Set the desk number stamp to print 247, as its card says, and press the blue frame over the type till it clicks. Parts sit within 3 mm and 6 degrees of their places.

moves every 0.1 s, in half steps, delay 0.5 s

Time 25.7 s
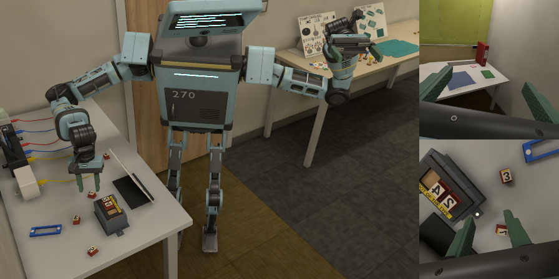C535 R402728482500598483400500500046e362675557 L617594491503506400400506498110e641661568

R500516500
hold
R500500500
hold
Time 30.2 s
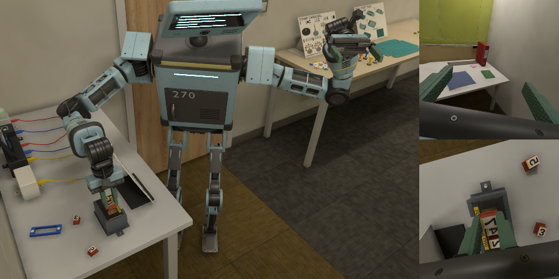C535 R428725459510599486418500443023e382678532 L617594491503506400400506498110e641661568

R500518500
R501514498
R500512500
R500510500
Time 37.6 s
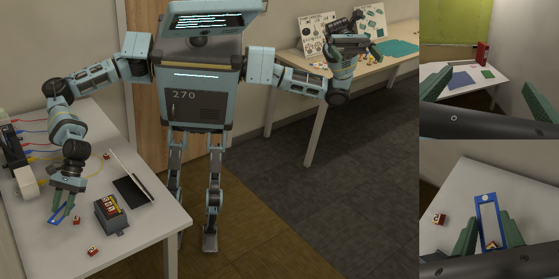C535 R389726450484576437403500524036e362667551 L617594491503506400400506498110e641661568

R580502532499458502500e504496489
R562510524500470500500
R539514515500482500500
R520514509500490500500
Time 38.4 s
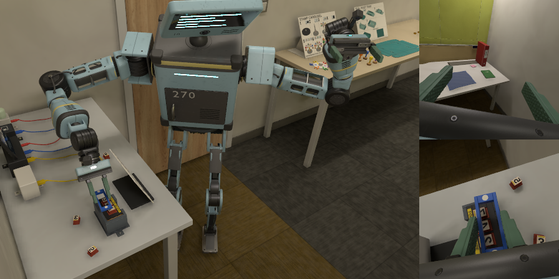C535 R423722462536576446417500445036e360663553 L617594491503506400400506498110e641661568

R502508501495500509500
R502514501491500516500
R504514501489500513500
R502508501493500508500
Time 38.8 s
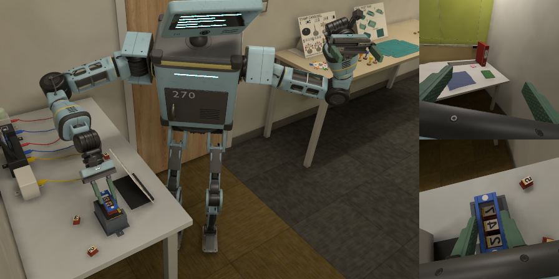C535 R425724463537576447418500443036e360664553 L617594491503506400400506498110e641661568

R500506500
R498506499
R498508499507500492500
R498510499511500485500
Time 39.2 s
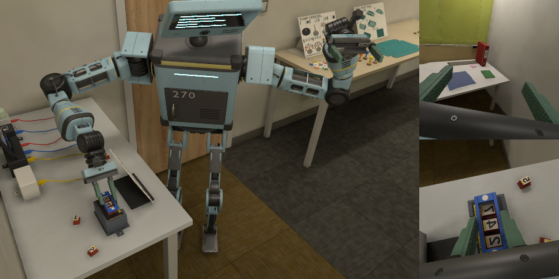C535 R425726463531576443419490443036e361665553 L617594491503506400400506498110e641661568

R499512497509500486500
R500512500505500491500
R500508500
hold
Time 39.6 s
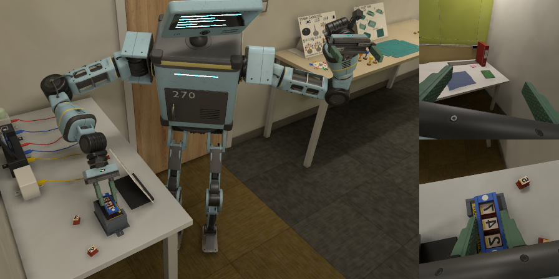C535 R425727464532576444418492443036e361666553 L617594491503506400400506498110e641661568

hold
hold
R500508500
R500514500
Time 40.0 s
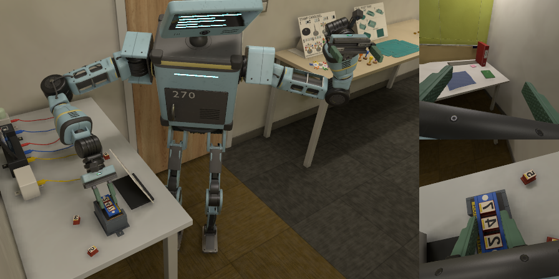C535 R425729463537576447418500442036e361666553 L617594491503506400400506498110e641661568

R500520500
R500528500
R499532502
R497536501
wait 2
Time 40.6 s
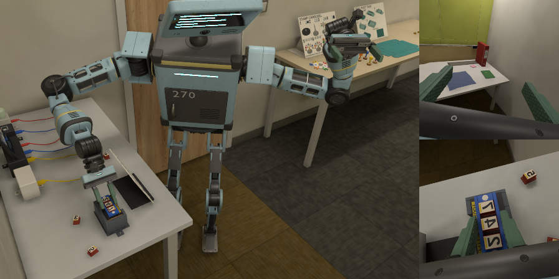C535 R425730463537576447418500442036e361666552 L617594492503506400400506498110e641661568

hold
R498518499
R498504499
R498502499
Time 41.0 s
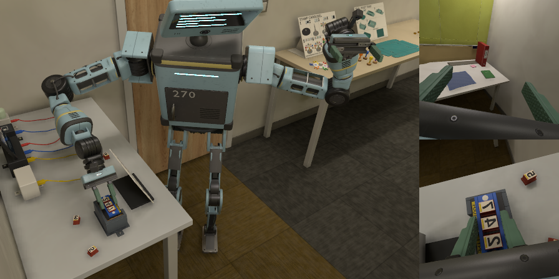C535 R425730463538575446418500442036e361667553 L617594492503506400400506498110e641661568

R498502499504500501515
hold
hold
R502500501
hold
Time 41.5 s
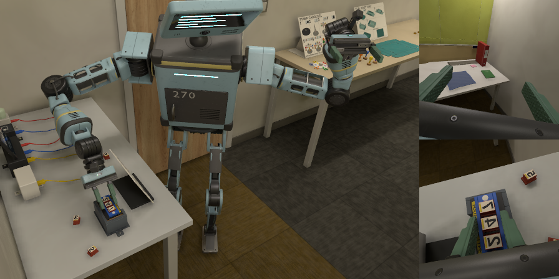C535 R425730463538576447418500442036e361667553 L617594491503506400400506498110e641661568

hold
hold
R500486500
R499468502
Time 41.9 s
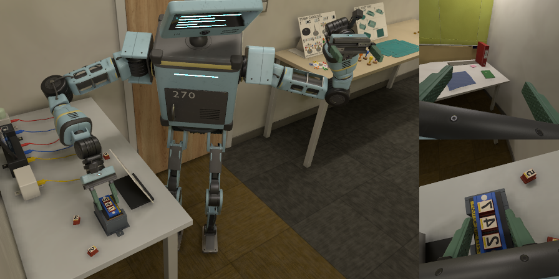C535 R425730463537576447418500443051e361667553 L617594491503506400400506498110e641661568

R498446508e489472509
R497430516e484464516
R493424527
R492426537
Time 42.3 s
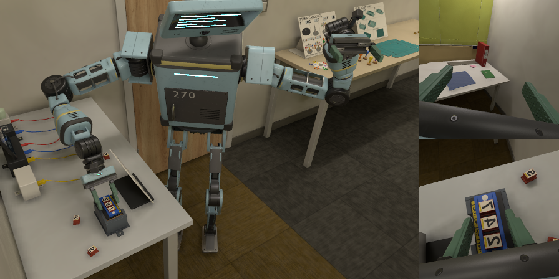C535 R425729463537577448418500442051e361666553 L617594491503506400400506498110e641661568

R490432543
R490438545
R492452537
R494470525
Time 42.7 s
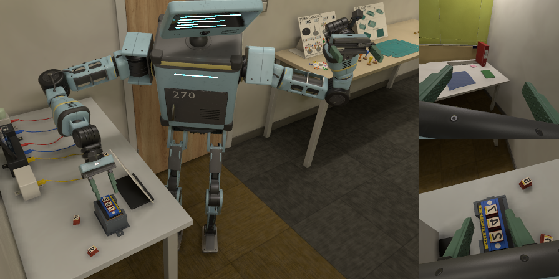C535 R424715467537576447418500443051e358660557 L617594491503506400400506498110e641661568

R496486513
R499496504
hold
hold
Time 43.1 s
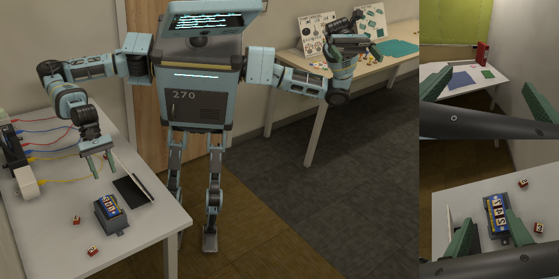C535 R422702476537577447418500443051e354654565 L617594491503506400400506498110e641661568

hold
hold
hold
hold
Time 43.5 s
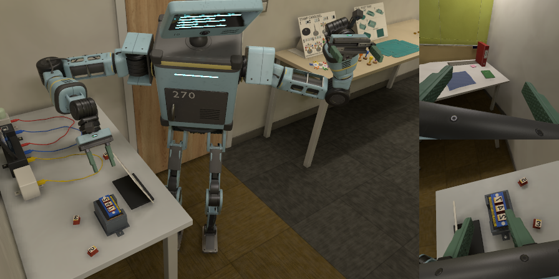C535 R422700478537577447418500443051e354654567 L617594491503506400400506498110e641661568

hold
hold
hold
hold
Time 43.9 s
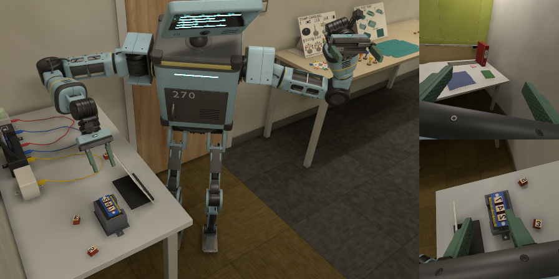C535 R422700477537577447418500443051e354654567 L617594491503506400400506498110e641661568

hold
hold
hold
hold
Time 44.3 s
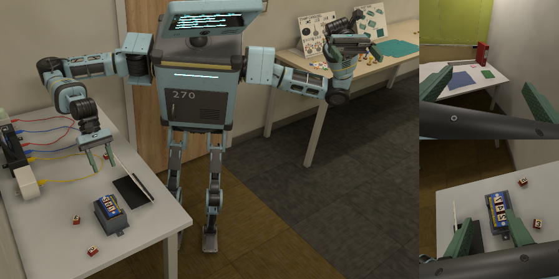C535 R422700477537577447418500443051e354654567 L617594491503506400400506498110e641661568

done
